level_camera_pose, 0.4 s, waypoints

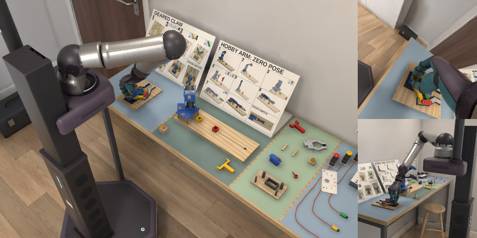R -280 1196 1340, 0 100 0, -73 0 68, 14, tips 15 32 124, 24 61 125, 7 61 125, -10 42 56, -22 42 51. Base. Camera 1248, -2 72 70, 100 3 0
R430799585500600500427500568014t500500500i500500500m500500500r500500500l500500500 B500500500

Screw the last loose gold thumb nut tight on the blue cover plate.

R430799585499600500482499598000t503511497i499495499m500495498
